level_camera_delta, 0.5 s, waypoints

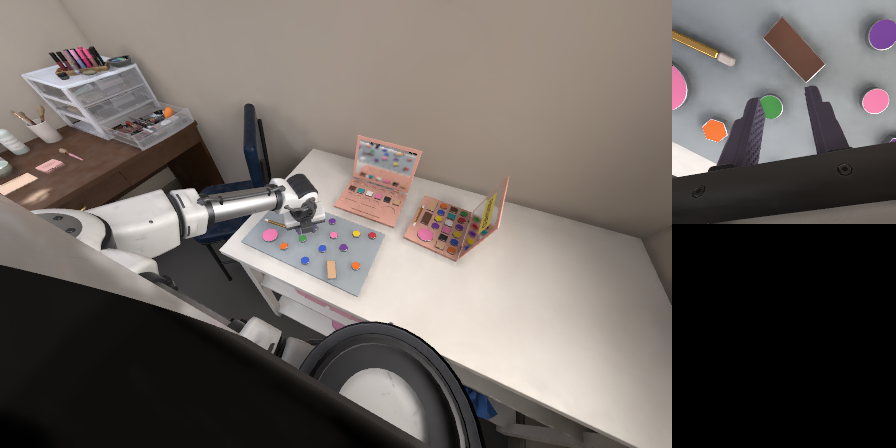R -95 567 433, -6 96 27, 96 -2 28, 36. Base. Camera 622, 0 78 62, 100 0 0

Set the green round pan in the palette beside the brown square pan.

R485506494501504501500 B500500500
